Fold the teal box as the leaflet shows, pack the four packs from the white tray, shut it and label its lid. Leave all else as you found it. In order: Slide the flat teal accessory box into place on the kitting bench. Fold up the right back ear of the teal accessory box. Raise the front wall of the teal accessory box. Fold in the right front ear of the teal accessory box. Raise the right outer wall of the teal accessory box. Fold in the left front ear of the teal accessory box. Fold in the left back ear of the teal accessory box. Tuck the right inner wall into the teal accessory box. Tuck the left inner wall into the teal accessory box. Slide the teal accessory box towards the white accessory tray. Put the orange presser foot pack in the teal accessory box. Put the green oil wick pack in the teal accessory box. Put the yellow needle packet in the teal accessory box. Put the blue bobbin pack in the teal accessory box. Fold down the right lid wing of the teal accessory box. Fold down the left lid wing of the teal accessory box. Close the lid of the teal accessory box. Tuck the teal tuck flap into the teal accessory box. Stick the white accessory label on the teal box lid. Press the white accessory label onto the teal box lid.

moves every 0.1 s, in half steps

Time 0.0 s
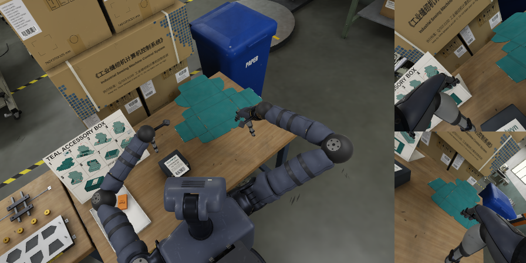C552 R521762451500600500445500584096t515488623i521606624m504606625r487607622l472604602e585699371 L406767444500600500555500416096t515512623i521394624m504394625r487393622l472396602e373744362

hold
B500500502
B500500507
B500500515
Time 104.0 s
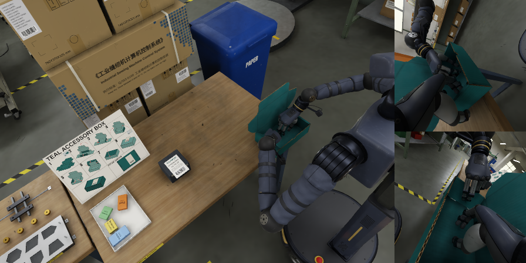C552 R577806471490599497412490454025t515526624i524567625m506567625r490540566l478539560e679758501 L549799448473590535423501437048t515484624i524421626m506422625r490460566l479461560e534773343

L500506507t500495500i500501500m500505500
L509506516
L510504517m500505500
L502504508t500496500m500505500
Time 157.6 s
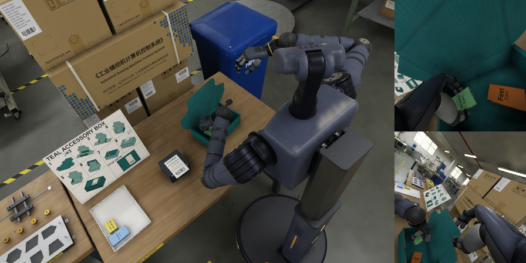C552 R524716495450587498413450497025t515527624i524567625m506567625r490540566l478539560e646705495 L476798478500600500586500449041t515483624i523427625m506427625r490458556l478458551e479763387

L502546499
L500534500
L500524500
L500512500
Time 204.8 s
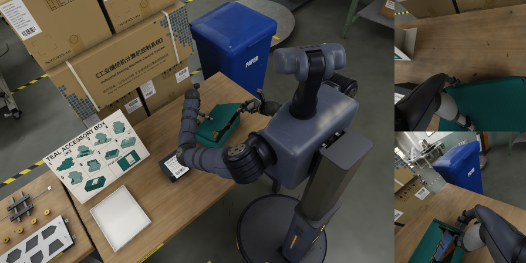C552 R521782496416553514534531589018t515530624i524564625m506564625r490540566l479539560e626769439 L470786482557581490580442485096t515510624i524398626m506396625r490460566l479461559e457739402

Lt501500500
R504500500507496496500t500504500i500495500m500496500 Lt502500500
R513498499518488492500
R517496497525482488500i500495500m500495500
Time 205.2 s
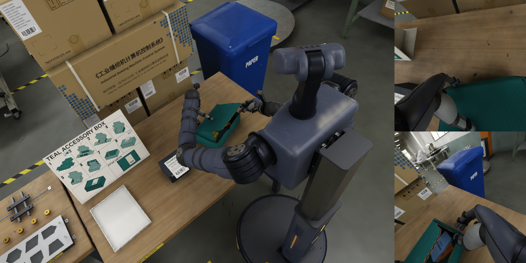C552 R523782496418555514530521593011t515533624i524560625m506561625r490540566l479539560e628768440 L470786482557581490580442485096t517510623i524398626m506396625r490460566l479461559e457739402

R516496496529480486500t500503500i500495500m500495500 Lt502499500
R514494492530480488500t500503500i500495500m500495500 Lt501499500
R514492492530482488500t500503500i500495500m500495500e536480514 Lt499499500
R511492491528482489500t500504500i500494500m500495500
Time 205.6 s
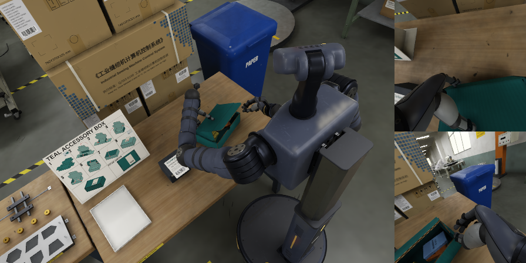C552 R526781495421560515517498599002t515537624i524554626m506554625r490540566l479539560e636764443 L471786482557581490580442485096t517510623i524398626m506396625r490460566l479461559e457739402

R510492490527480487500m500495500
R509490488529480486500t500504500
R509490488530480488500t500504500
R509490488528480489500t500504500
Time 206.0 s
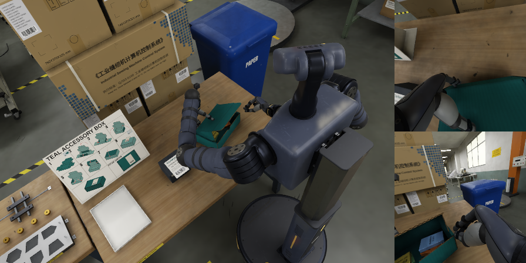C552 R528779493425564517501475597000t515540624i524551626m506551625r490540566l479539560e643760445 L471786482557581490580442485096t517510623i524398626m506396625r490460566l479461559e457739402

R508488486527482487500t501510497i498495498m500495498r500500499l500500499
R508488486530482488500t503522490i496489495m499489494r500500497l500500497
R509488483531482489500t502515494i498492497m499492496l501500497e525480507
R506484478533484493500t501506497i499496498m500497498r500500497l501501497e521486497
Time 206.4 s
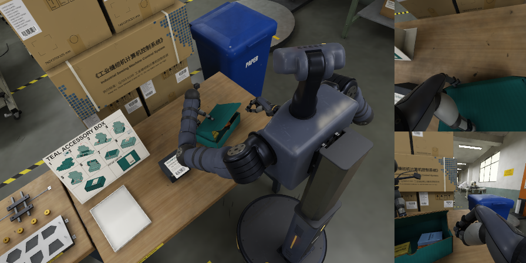C552 R530776489428566522485455588000t515544623i524550626m505549625r490540563l479539557e648756447 L470786482557581490580442485096t517510623i524398626m506396625r490460566l479461559e457739402

R504480475533488497500t500500499i500498499m500500499r500500497l501501497e514494480
R501476469534490499500i500499499r500500497e511500471 Lt499499500
R495472464537490500500m500499500r500501498l500500498e506502471 Lt499498500
R492470461537490500500 Lt499497500
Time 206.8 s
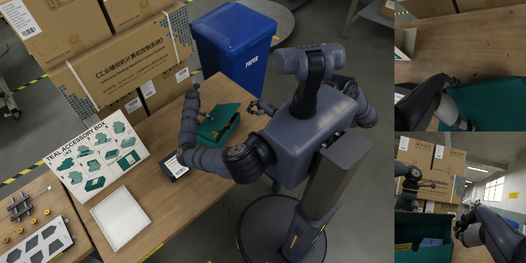C552 R530771483427560533478433571000t515542623i524550625m506550625r490540560l479540554e651755442 L471786482557581490580442485096t516509623i524398626m506396625r490460566l479461559e457739402

R487470461534490499500r500502499 Lt499496500
R484472461534488499500r500501500l500500501
R483476462535488501500
R481482463535490501500t500503500i499498500 Lt500497501
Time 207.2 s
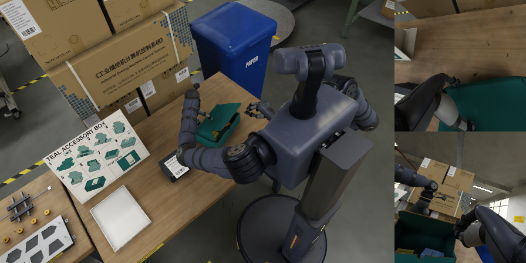C552 R527765474424550542473418550000t515542623i524550625m506550625r490541560l478540555e650756439 L470786482557581490580442485096t516507623i524398626m506396625r490460566l479461559e457739402

R476490463535490501500
R461496456535490505500
R440502440532492512500i499498499
R425504430529494514500
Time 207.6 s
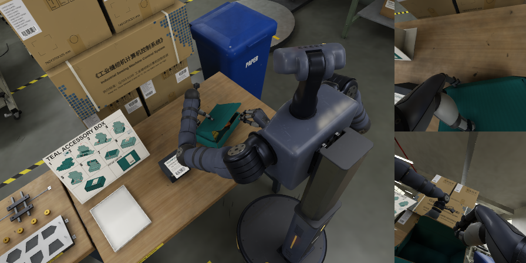C552 R517764463419535548475407526000t515542624i524550625m506550625r490541560l478540555e643761439 L470786482557581490580442485095t516507623i524398626m506396625r490460566l479461559e457739402

R416506430529494514500 Lt500498500
R434504448520494511500
R468502477
R495500496503498501500
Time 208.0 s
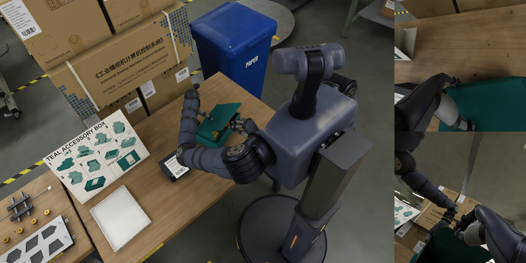C552 R505764454416523549481403514000t515542624i524550625m506550625r490541560l478540555e630768438 L470786482557581490580442485095t517507623i524398626m506396625r490460566l479461559e457739402

R503500501 Lt499499500
hold
hold
hold
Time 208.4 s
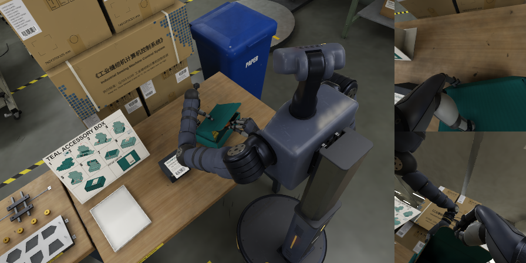C552 R505764454416523549481403513000t515542624i524550625m506550625r490541560l478540555e630767439 L470786482557581490580442485095t516507623i524398626m506396625r490460566l479461559e457739402

hold
hold
Lt499499500
hold
hold
hold
hold
hold
hold
hold
hold
hold
hold
hold
hold
hold
hold
hold
hold
hold
hold
Lt498499500
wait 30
Lt498499500
hold
hold
hold
hold
hold
R490502510499500498500 L503500498
R479506519498500497500 L507500496500500500500
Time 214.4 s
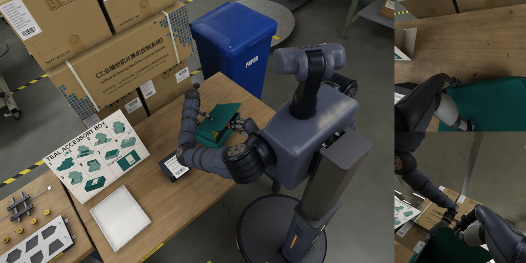C552 R505764455416524549480403514000t515542624i524550625m506550625r490541560l478540555e629768439 L471786482557581490580442485094t515506623i524398626m506396625r490460566l479461559e457739402

R478516517498500497500 Lt498499500
R482526513498500497500
R486536512497500495500
R488542511 Lt499500500m497506501
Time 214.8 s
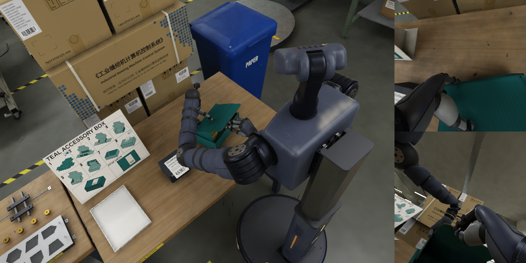C552 R502768457416526548479403515000t515542624i524551626m506550625r490541560l478540555e626768440 L471785482557582491580442484096t515506623i524396625m509389624r490460566l479461559e457739402

R488546511497500495500 Lm496510502
R486546512 Li499503501m496513503
R483546514496502493500 Lt501500500m495516503
R480542518 Li498505501m495518503
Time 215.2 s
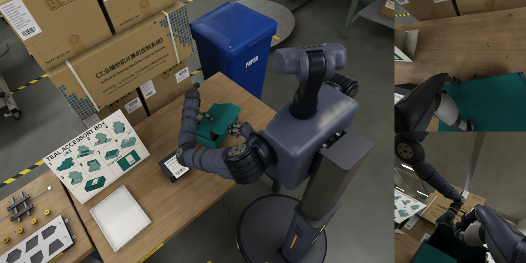C552 R502776457417529547476404517000t515540624i523548624m506548624r490541560l478540555e625769441 L470785483556582491581443484096t515506623i525393624m509387623r490460566l479461559e457738402

R473534522500502496500e474508499 Li498505501m494520503
R469526527498502497500 Li498504501m495519503
R468520525t500505498 Lm496519502
R469516522i501503501 Lm497518502
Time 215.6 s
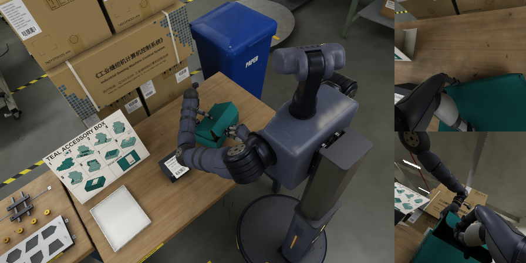C552 R497784461418532547473405518000t514539625i522546624m506546623r490541560l478540555e620770441 L470785483558581491579441484096t515512622i522401626m505394625r490460566l479461559e457738402

R469510522t500505498 Li500497499
R469504522m500503501 Li501495499
R478498515 Li501494498
Ri501502501 Lt499495501m500508500
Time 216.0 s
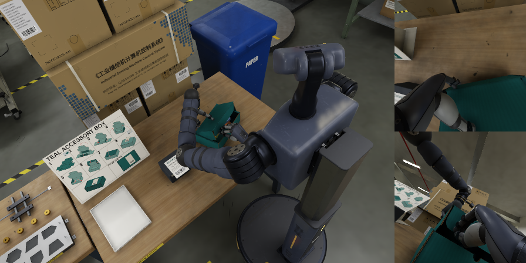C552 R492786464418532547474405518000t514540624i523548624m506549624r490541560l478540555e614771443 L471786482558581490579441485094t516510622i523399626m503402626r490460566l479461559e457739402

Rt500503499 Lm501506500
Li501499500m501504500
Lm501503499
Lm502501499
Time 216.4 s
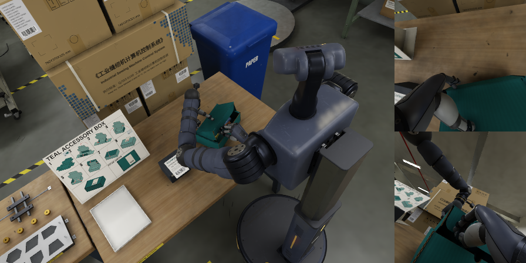C552 R492786464418532547474405518000t514540624i524548624m506549624r490541560l478540555e614771443 L471786482558581490580441485093t516508623i524396625m504403626r490460566l479461559e457739402

Lm502500500
Rm500499500 Lm501499500
Lm501498500
Lm500497500
Lm500496500
Lm500496500
hold
hold
Lm500499500
hold
hold
hold
Lt500499500
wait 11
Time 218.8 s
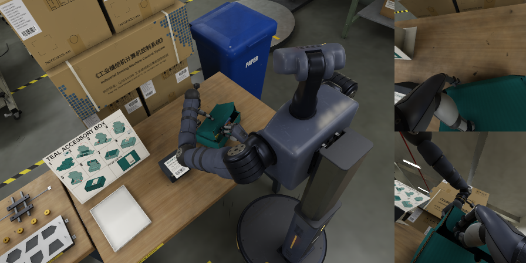C552 R492786464418532547474405518000t514540624i523548624m506549625r490541560l478540555e614771443 L471786482558581490579441485096t516507623i524397625m506396625r490460566l479461559e457739402

hold
hold
Ri500501500
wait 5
Rt500504499
hold
hold
hold
Rt500503499
hold
R505498501500496500500 L505506497502500508500
R510496501500494500500 L510508494503498514500
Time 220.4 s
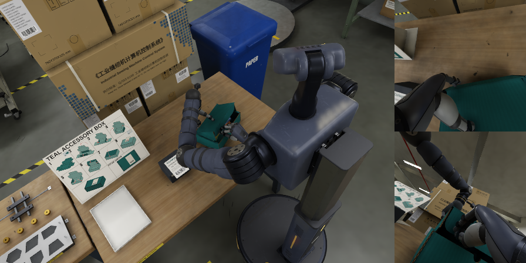C552 R493786464417532546473405518000t514540624i523548624m506549624r490541560l478540555e615771444 L471786482556583491581444485096t516507623i524397625m506396625r490460566l479461559e457739402

R511500499 L513508495503500517500
R508506498501498502500 L511508496504502519500
R507512496 L511510496504504519500
R507510496 L511512496502504520500
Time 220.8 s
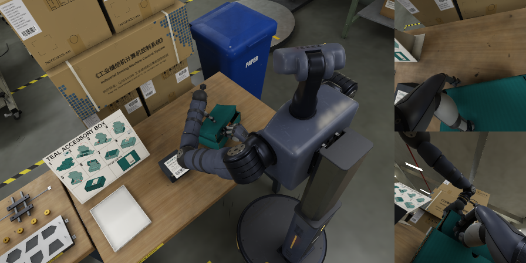C552 R494787463416531545473405517000t514540624i523548624m506548624r490541560l478540555e617770445 L472787481545589492587454483095t516506623i524397625m506396625r490460566l479461559e457740401

R511504491 L510512497502504520500
R516498488 L510512497504504519500
R522494485 L510512497504504519500t501499501
R526494485 L509512495504502519500t501500500
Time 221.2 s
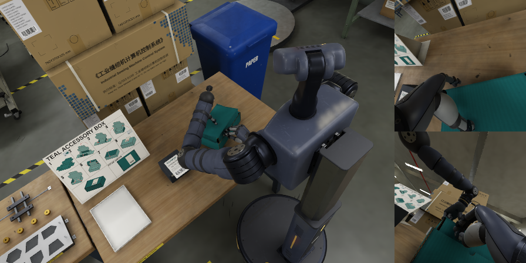C552 R498787461416531545474405517000t514540624i524549625m506549625r490541560l478540555e620770444 L473789481533594493592466480095t516506623i524397625m506396625r490460566l479461559e458741401

R536494486 L509512495505502520500
R544492489i499499500 L510512497505502520500
R534494495 L508510498505502520500
L508510498505502520500
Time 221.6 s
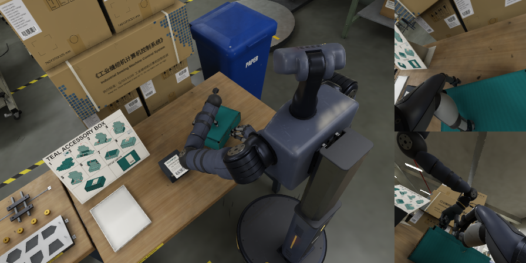C552 R506785459416531545474405517000t514541624i523550625m506549625r490541560l478540555e627767444 L474791480519598496595480478094t516506623i524397625m506396625r490460566l479461559e459742401

R500500500 L506512499505502520500
L506512499505502518500
L505508497504502511500
L503504498
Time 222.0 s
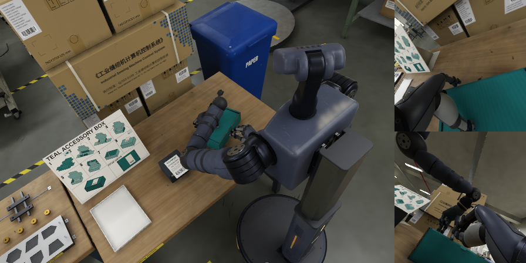C552 R506786459416531545474405517000t514541624i523550625m506549625r490541560l478540555e627767444 L475792480510599499597490476095t517506623i524397625m506396625r490460566l479461559e460743401

Rt500503499 L495486503496500493500
L486462508495498482500e485478506
L483444510496498484500t499502501e480470509
L490442506497500490500t499503501
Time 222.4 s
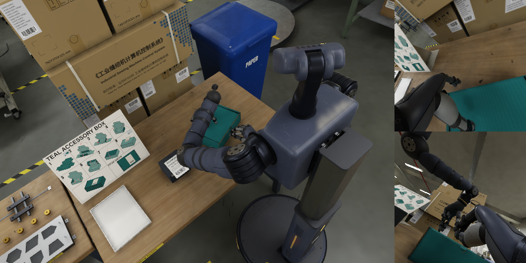C552 R505786459416531545474405517000t514541624i523550625m506549625r490541560l478540555e627767444 L472783481520598496595480477096t516508623i524397625m506396625r490460566l479461559e458739402

L497460502
Lt499501500
hold
hold
hold
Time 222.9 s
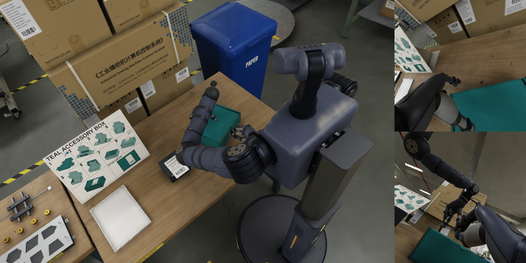C552 R506786459416531545474405517000t514541624i523550625m506549625r490541560l478540555e627767444 L472780481521598496595479477096t515509624i524397625m506396625r490460566l479461559e457737403

hold
R500500500498500501500i500499500r500500501 L504488454505502504500t500490501i500507500m500507500
Rt500499500i500503500m501504500r500500502l500500502 L508478410509506508500t500486501i500511500m500511500
Rt499494500i501509500m501509500r499500503 L507478388512508509500t500487500i500511500m500511500
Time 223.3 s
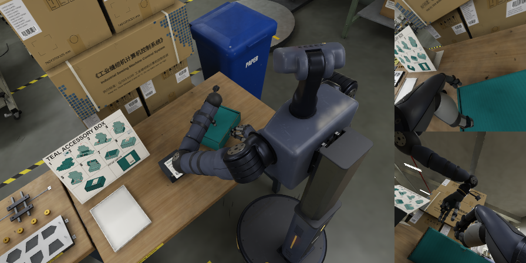C552 R506786459416531545474405518000t514540624i523551625m506551625r490541562l478540556e627767444 L473777470517599500595484474078t515498625i524406626m506405625r490460566l479461559e453739395

R498498497500500500500t499492501i501512502m500511501r499501503 L508482385511508507500t500490500i500511500m500512500e459506408
R500500500t500494501i500508501r500500502l500500502 L510488388509508508500t500489500i500512500m500512500e463500406
Rr500500502 L510494393510508510500t500487500i500511500m500512500e470498407
Ri500500499m500501500 L497496405510510510500t500489500i500511500m500512500
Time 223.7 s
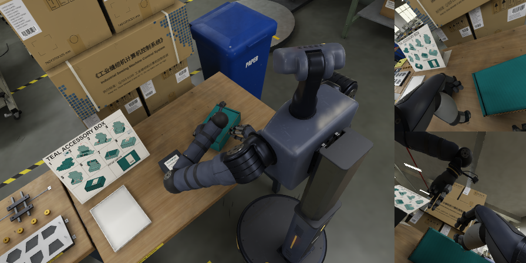C552 R505786459416531544474405518012t514533625i523560626m506561626r490541565l478540558e627767444 L475775446510599508594493467050t515484625i524420626m506419626r490460566l479461559e445740375

Rr500499501l501500501 L479498427510510510500t500491500i500511500m500512500
Rt501500500 L448492470513510511500t500497499i500503499m500503499
Rr500499501l501499501 L426488508515512514500t501482496i499510498m500509497r500500498l500499499
L421488511520514519500t500499500i500501500m500501500r500500501l500500501
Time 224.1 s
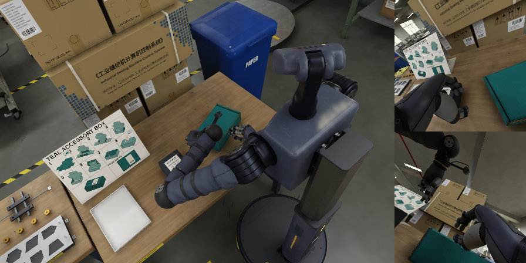C552 R505786459416531545474405518012t515533625i524560626m506561625r490540566l479539559e627768444 L462773442501598518591507459026t516471623i523431624m506430624r490460565l478461559e439734358

L429494492524516521500t501487497i499508499m500508498r500500499l500500499
L443500473524518521500t499506502i500499501m500499502r500500501l501500501
R501498497 L455504461526518522500m500499501
L466508457526518522500e503448413
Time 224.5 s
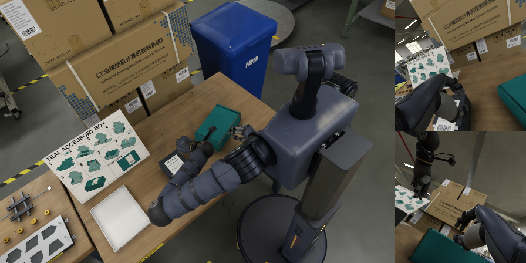C552 R505786459416531545474405518012t515533625i524560626m506561625r490540566l479539559e627768444 L450773436488592536582530451029t515475625i523431625m506430625r490460566l479461559e438724338

L475510452525518523500t500503500
L482512448525518523500
L486514443526518522500
L489516440526518522500
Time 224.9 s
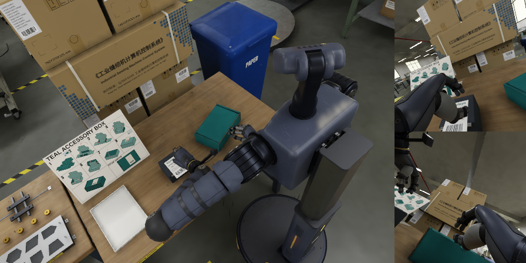C552 R506786459416531545474405518012t515533625i524560626m506561625r490540566l479539559e627767444 L446775425480581555568552448031t515476624i523431626m506430625r490460566l479461560e440714323

L492518438525518523500
L497520437525518523500
L497522437526518522500
L498526436526520522500
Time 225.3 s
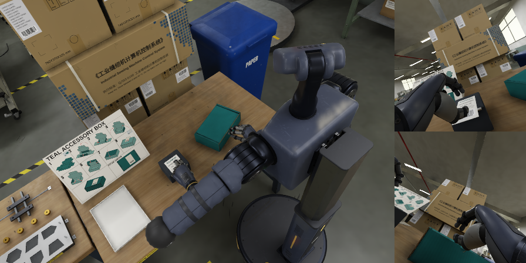C552 R506786459416531545474405518012t515533625i524560626m506561625r490540566l479539559e627767444 L445779412476566571551571451031t515476624i523431626m506430625r490460566l479461560e442709316

L499528434526520522500
L501534433526518522500
L500540440524518521500
L495542480518514515500
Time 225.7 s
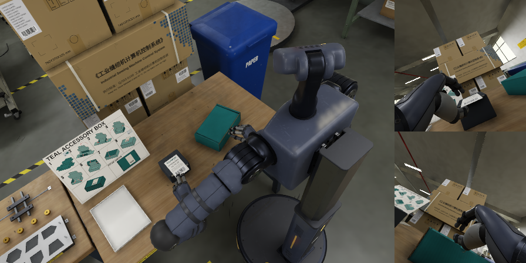C552 R505786459416531545474405518012t515533625i524560626m506561625r490540566l479539559e627767444 L445787398478548585532586459031t515476624i523431626m506430625r490460566l479461560e445715316

L489540520512508509500
L490524527506504506500
hold
hold
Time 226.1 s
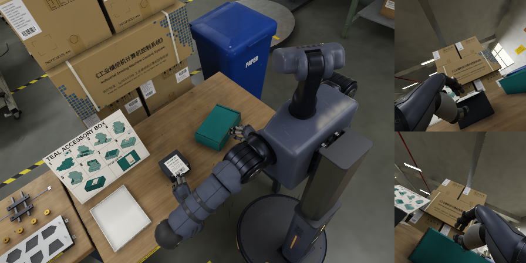C552 R505786459416531545474405518012t515533625i524560626m506561625r490540566l479539559e627767444 L443791402479544587528588462031t515476624i523431626m506430625r490460566l479461560e446722319

hold
hold
hold
hold
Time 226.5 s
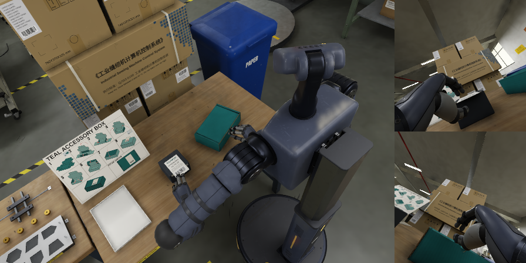C552 R505786459416531545474405518012t515533625i524560626m506561625r490540566l479539559e627767444 L443791402478544587528588462031t515476624i523431626m506430625r490460566l479461560e446722319

hold
Le508504491
Le513506483
L500500500
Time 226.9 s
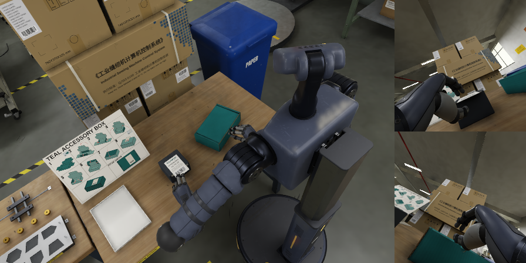C552 R505786459416531545474405518012t515533625i524560626m506561625r490540566l479539559e627767444 L443791402478544587528588462031t515476624i523431626m506430625r490460566l479461560e447723317

hold
hold
hold
hold
L498500513t500495500i500505500m500505500
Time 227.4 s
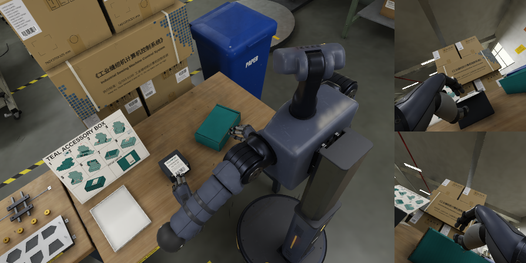C552 R506786459416531545474405518012t515533625i524560626m506561625r490540566l479539559e627768444 L443791403478544587528588462031t515476624i523431626m506430625r490460566l479461560e448723317

L494502526
L493502532t500495500i500506500m500505500
L493502532t500496500i500504500m500505500
L493500532t500499500i500501500m500501500
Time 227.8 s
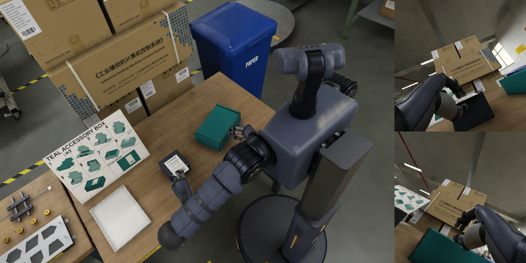C552 R505786459416531545474405518012t515533625i524560626m506561625r490540566l479539559e627768444 L441791409478544587528588462018t515470624i523437626m506437625r490460566l479461560e447725319

L494500529t501492498i500505499m500504499r500500499l500500499
L496500516t500498500i500501500m500501500r500500499l499500500
L499500505t500494499i500504499m500504499l500500499
Lt499502501i500499500m500500501r500500501l500500501
L500500500m500499500
